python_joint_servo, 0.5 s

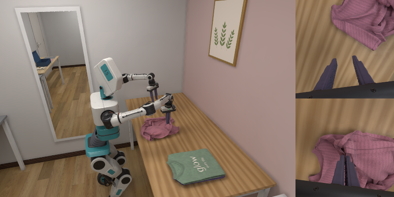R joints 106 14 -109 60 111 -85 131, 578 -113 105, -1 0 -100, -100 -2 1, 3. L joints 112 34 -98 77 102 -92 -22, 565 209 197, 13 -1 -99, -89 -43 -12, 45. Torso joints 282. Base. Camera -15 -1469 1050, 26 87 -43, 95 -30 -3
right.servo_j([1.844, 0.248, -1.904, 1.042, 1.938, -1.491, 2.287])
right.gripper.move(0.003)
left.servo_j([1.953, 0.593, -1.710, 1.337, 1.779, -1.612, -0.386])
left.gripper.move(0.045)
torso.move(0.282)
base.move(0.000, 0.000, 0.000)

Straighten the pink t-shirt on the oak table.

right.servo_j([1.882, 0.335, -1.892, 1.167, 1.930, -1.505, 2.260])
right.gripper.move(0.001)
left.servo_j([1.953, 0.590, -1.707, 1.366, 1.768, -1.590, -0.291])
